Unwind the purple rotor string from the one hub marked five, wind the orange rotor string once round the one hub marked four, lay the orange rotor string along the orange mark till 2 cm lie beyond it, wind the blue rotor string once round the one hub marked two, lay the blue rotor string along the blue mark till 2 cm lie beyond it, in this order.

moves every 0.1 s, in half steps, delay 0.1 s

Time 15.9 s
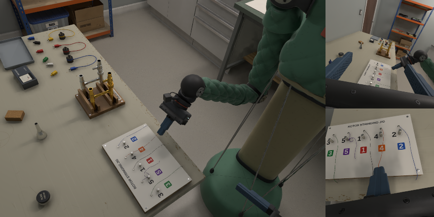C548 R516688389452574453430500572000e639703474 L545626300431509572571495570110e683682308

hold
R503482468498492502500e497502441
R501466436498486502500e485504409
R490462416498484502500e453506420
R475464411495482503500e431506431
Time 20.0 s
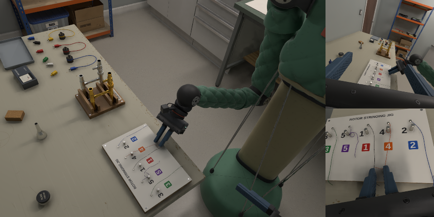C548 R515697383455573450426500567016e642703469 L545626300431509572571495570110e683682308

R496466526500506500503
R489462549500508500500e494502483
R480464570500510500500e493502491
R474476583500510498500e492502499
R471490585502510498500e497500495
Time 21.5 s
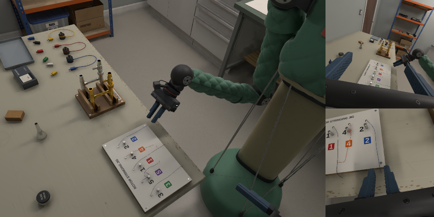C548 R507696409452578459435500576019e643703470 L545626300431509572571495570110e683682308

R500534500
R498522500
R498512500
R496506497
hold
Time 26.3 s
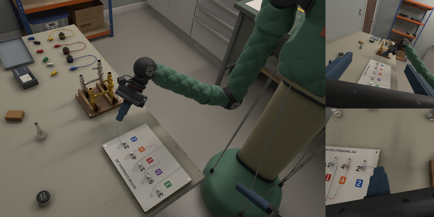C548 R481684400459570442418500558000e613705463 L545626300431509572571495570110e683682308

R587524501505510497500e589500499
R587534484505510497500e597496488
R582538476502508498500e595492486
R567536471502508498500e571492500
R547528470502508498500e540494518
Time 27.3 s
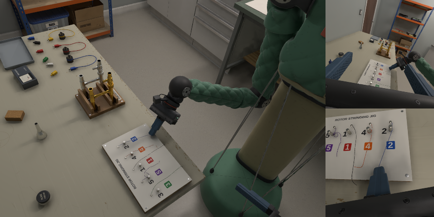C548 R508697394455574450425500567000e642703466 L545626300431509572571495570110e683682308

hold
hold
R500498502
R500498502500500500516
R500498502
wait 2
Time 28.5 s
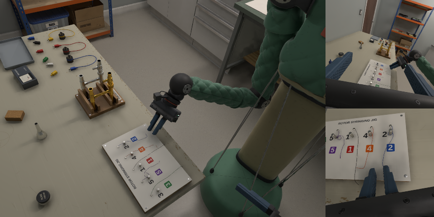C548 R509691394455573449425500567020e640703465 L545626300431509572571495570110e683682308

R509426507498500502500e468504485
R507442505
R505466505
hold
hold
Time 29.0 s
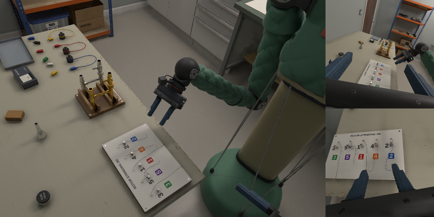C548 R511676396454572448426500567050e635704463 L545626300431509572571495570110e683682308

hold
R492492497505502497466
R481488491509506491465
R466498483514510484500e436502424
R457514476517512480500
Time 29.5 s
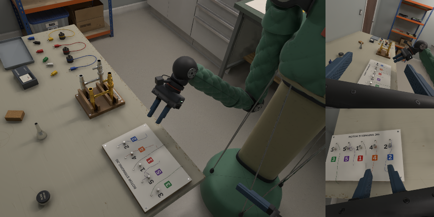C548 R507675393457578455428501570015e627704454 L545626300431509572571495570110e683682308

R459530474519514479500e439494420
R466542481519514479500e452492428
R476550486519514479500e463492446
R485556494519514481500e468494469
R494552499517512482500e477496480
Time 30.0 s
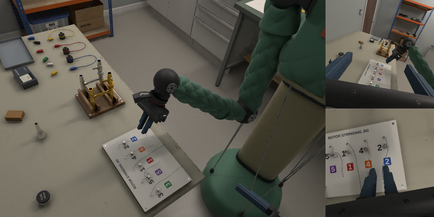C548 R498688388469592475438501579015e616703439 L545626300431509572571495570110e683682308

R498544502514508484500e480496485
R499534504512504486500e479496489
R499530504510502487500e477498491
R500520502505500493500e485500494
R500512502e492498497
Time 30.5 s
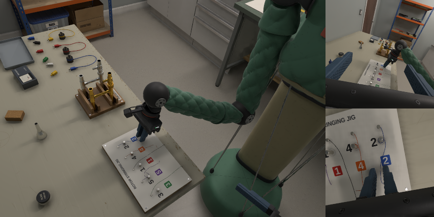C548 R498697388480597485441500581015e613702437 L545626300431509572571495570110e683682308

R502506502e496498497
R502502502500500500500e494500497
R502500502
hold
R502500502500500500485
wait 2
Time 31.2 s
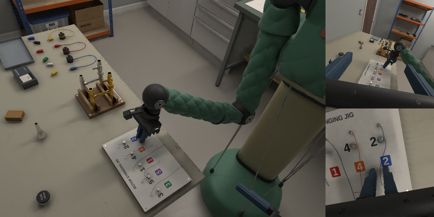C548 R498698388480597486441500581015e613703438 L545626300431509572571495570110e683682308

hold
R499500504
R497498508500498500500e496496489
R496498514500494500500e496496485
R495498518500492500500
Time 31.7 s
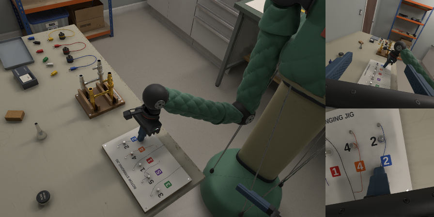C548 R498698388480597485440500580000e614702436 L545626300431509572571495570110e683682308

R493496517500492500500
R494496515500494500500
R496498512
R499498506500498500500
hold
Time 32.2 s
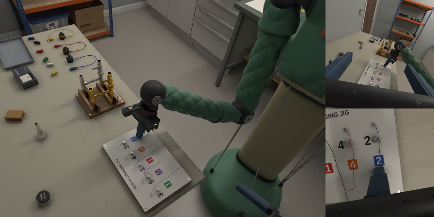C548 R496698392481597484436500577000e613703438 L545626300431509572571495570110e683682308

hold
hold
hold
hold
hold
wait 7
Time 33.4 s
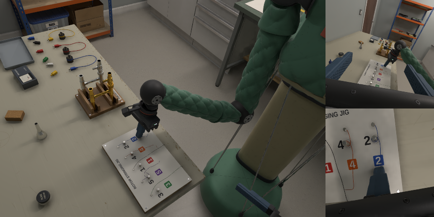C548 R496698392481597484436500577000e612703438 L545626300431509572571495570110e683682308

hold
hold
hold
hold
hold
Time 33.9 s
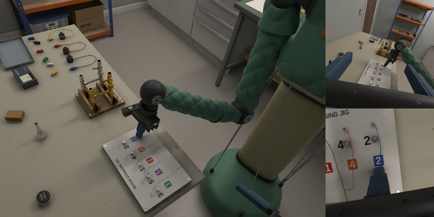C548 R496698392481597484436500577000e612703438 L545626300431509572571495570110e683682308

hold
hold
hold
hold
hold
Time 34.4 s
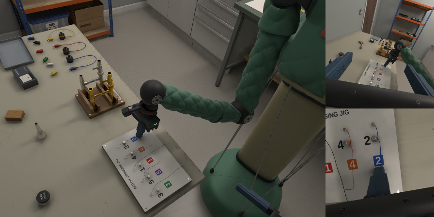C548 R496698392481597484436500577000e612703438 L545626300431509572571495570110e683682308

hold
hold
hold
hold
hold
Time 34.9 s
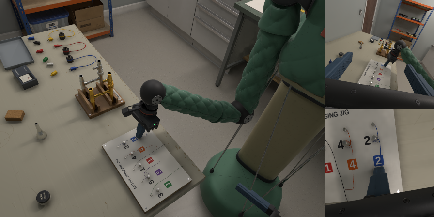C548 R496698392481597484436500577000e612703438 L545626300431509572571495570110e683682308

hold
hold
hold
hold
hold
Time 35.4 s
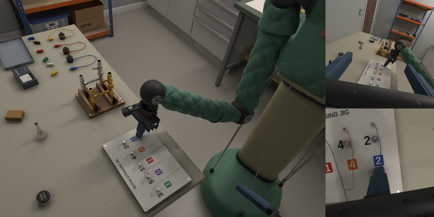C548 R496698392481597484436500577000e612703438 L545626300431509572571495570110e683682308

hold
hold
hold
hold
hold
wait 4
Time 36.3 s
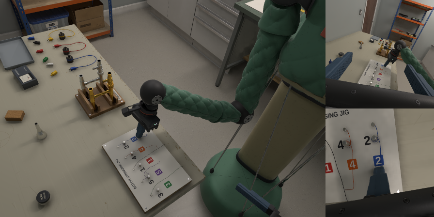C548 R496698392481597484436500577000e612703438 L545626300431509572571495570110e683682308

hold
hold
hold
hold
hold
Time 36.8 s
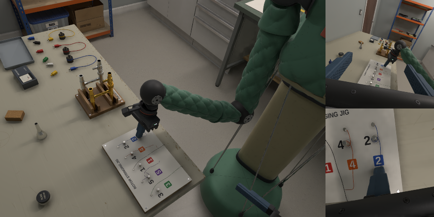C548 R496698392481597484436500577000e612703438 L545626300431509572571495570110e683682308

hold
hold
hold
hold
hold
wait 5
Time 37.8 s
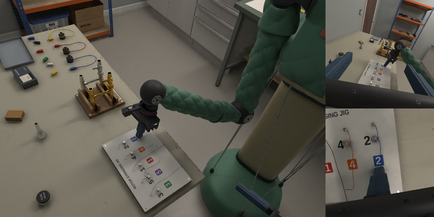C548 R496698392481597484436500577000e612703438 L545626300431509572571495570110e683682308

hold
hold
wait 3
R500498502500500500516
hold
hold
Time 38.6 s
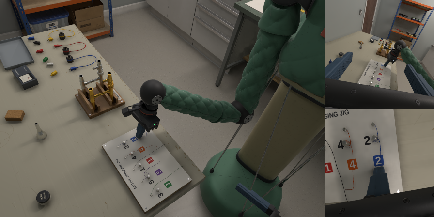C548 R496698392481597485436500577000e612703438 L545626300431509572571495570110e683682308

R502498502
hold
hold
R500492502495500503500
R500482500491498509500
R500470500486494514534
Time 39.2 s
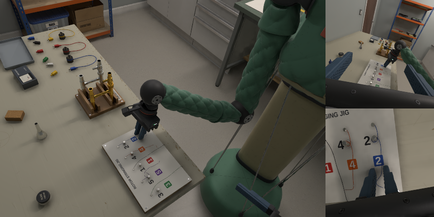C548 R496697392479596482436500577016e614703438 L545626300431509572571495570110e683682308

R502460502481492519500e518502513
R504454503478492523500e524502518
R503452505478492525500e520506529
R503454505476490525500e519506539
R503456507476490523500e521504533
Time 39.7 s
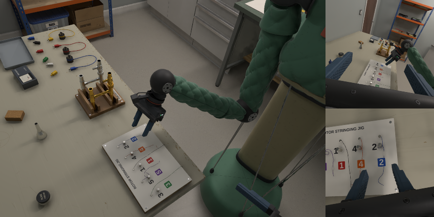C548 R497686392463586464430500571050e621704446 L545626300431509572571495570110e683682308

R507458509479492521500e527502524
R509466509481494519500e528502518
R507478507486496512500e519500511
R503490505493498505500
hold
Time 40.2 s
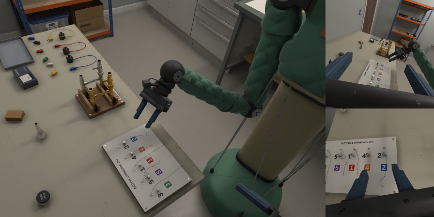C548 R498678393454572449426500567050e627704451 L545626300431509572571495570110e683682308

hold
hold
R496512499507506491465
R494528499517512482500
R492534497519514479500
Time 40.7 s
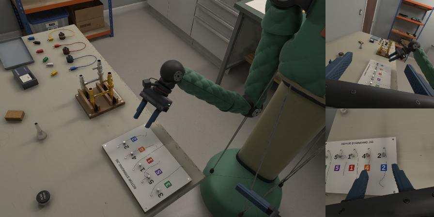C548 R498680393455576452428501569050e625704448 L545626300431509572571495570110e683682308

R490534497519514479500
R492534499521514479500e458496472
R494534499519514479500e457496474
R494534501519514479500e458496472
R492530499519514479500e456494469
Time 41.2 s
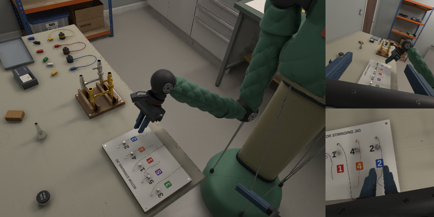C548 R495691392467590473437501578015e616703441 L545626300431509572571495570110e683682308

R496528499517508478500e460492472
R498526500515502482500e471490463
R502520502508500489500e486492472
R502510500503500496500
R502504502
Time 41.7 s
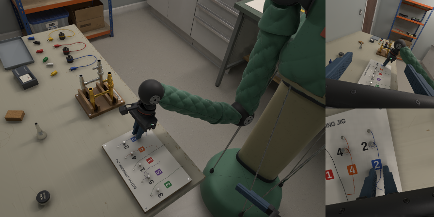C548 R494698391480597486441500581015e612702435 L545626300431509572571495570110e683682308

R501502504
hold
hold
R500500502500500500485
hold
hold
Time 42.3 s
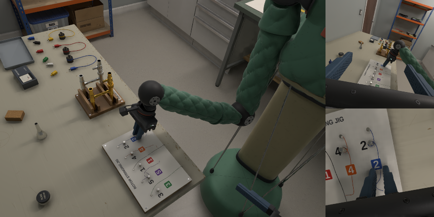C548 R494698392480597486441500581015e612702435 L545626300431509572571495570110e683682308

hold
R500500502
R502498498e489500504
R505496493e486502512
R507496491e489502506
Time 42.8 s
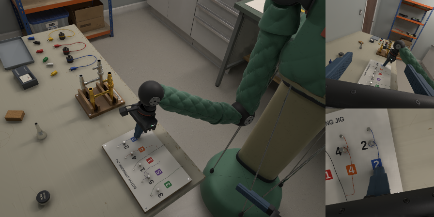C548 R495698391480597486441500581000e612702436 L545626300431509572571495570110e683682308

R505496493e494500497
hold
hold
R502498502
hold
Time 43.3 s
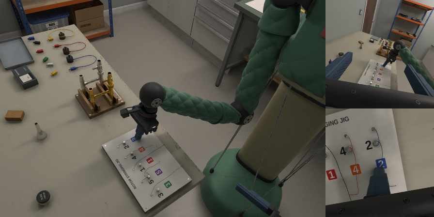C548 R496698389480597486441500581000e612702437 L545626300431509572571495570110e683682308

R502498502500500500516
hold
hold
hold
R500496502
R500488500495498505500
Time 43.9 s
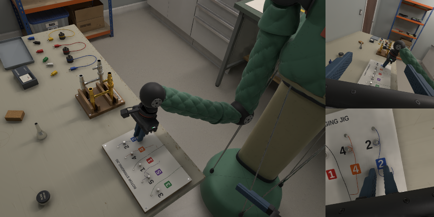C548 R496698389480597486441500581016e612702437 L545626300431509572571495570110e683682308

R500476500488494510534
R500464502483490518500
R500456502478488523500e519504519
R503454505478486525500e523504526
R503454505478486525500e523504524
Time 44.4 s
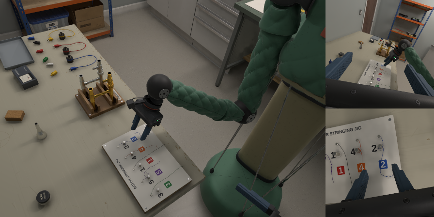C548 R496689389466589469434501575050e618703441 L545626300431509572571495570110e683682308

R505454505476486523500e525504522
R505456507478488523500e525502524
R507464509481490521500
R506472511483490518500
R505482507
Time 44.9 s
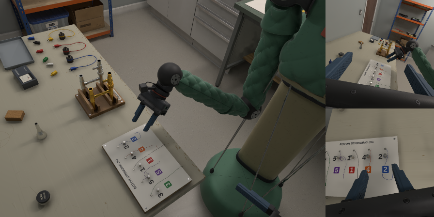C548 R497679391455573449426500567050e625704448 L545626300431509572571495570110e683682308

hold
hold
hold
hold
R501500504 L501492504
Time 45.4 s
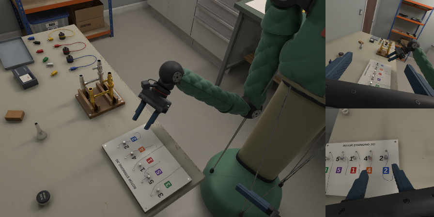C548 R497678391454573448425500567050e626704449 L545626300431509572571495570110e683682308

Re502490502 L501486504e494488499
R502498502 L502484502e494484499
hold
hold
R500498502
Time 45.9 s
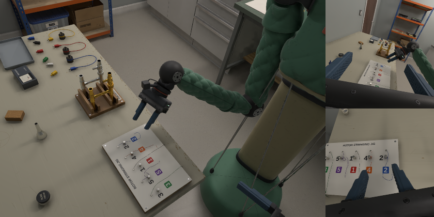C548 R497678391454573448425500567050e627702450 L545624300431509572571495570110e683680308

hold
hold
hold
R502490502e495492495 L501488504e494490499
R502474502e495476495 L502474502e494474499
R500458502e495462495 L502458502e494458497
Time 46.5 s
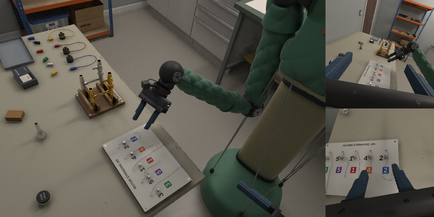C548 R497677391454573448425500567050e627700449 L545623300431509572571495570110e683678308

R500448502e491456495 L502448502e493452495
R502446502e489458492 L501444504e491452495
R502452502e493458493 L500450502e490454497
R500454502e495458495 L500454502e492454499
R500454502e495456495 L502454502e494454499
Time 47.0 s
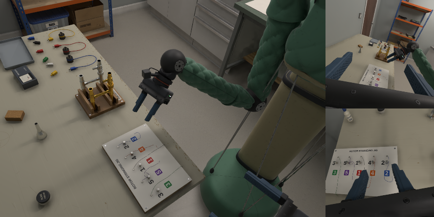C548 R497664391454573448425500567050e626688449 L545610300431509572571495570110e682665307

R502462502e498458498 L501460504e496458501
R502476502e502466500 L502476502e495466503
hold
hold
hold
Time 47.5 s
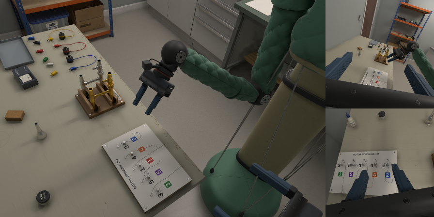C548 R497658391454573448425500567050e627681450 L545604300431509572571495570110e683659308

L500494502
hold
R501506504502494500465 L501496504
R501524504510482497500
R501538504517472494500
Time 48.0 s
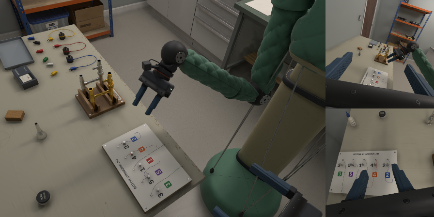C548 R497659391456574448423499564050e625682452 L545604300431509572571495570110e683659308

R501544504521468493500
R501546504521468493500e440504548
R501544504519468493500e441502546
R503542505519468493500e441498542
R503542505521468493500
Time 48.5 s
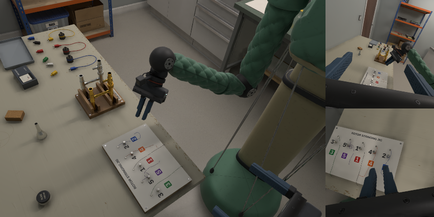C548 R498672391476585453408495538015e611682466 L545604300431509572571495570110e683659308

R503542505519468495500
R501542506519468495500
R503542507521470493500
R501540506521470493500
R501542506519468493500
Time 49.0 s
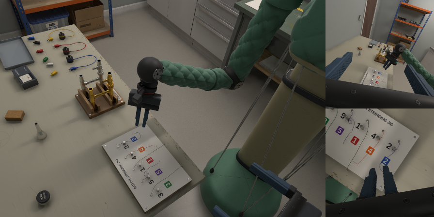C548 R498684393493594467400496509015e598681475 L545604300431509572571495570110e683659308

R501542506519468493500e440488526
R501536504521472495500
R501530504522480501500
R504524503524484503500
R504518501524486503500
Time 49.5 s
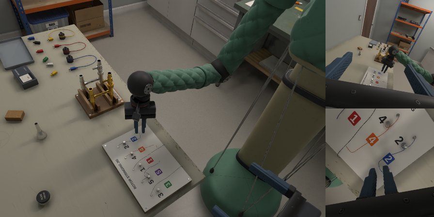C548 R498695394502599486401500484015e587678482 L544604300431509572571495570110e683659308

R502512500519488505500
R502508498514492504500
R502504500508496501500
R502504500
R502504500
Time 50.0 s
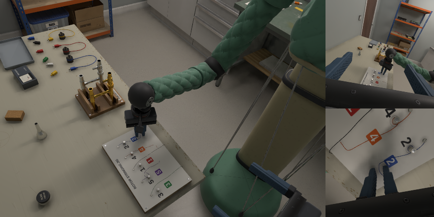C548 R497699394501600499403500476015e582677483 L545604300431509572571495570110e683659308

hold
R504500501500500500485
hold
hold
hold
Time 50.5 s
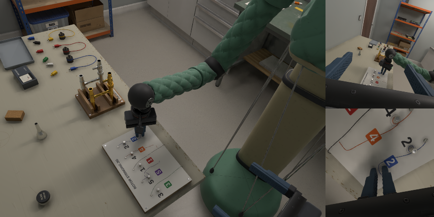C548 R497699394500600499403500476000e582677482 L545604300431509572571495570110e683659308

R502498500500502500500
R504496501500514500500
R506494501500528500500
R506494501500536500500e519508466
R506494501500536500500
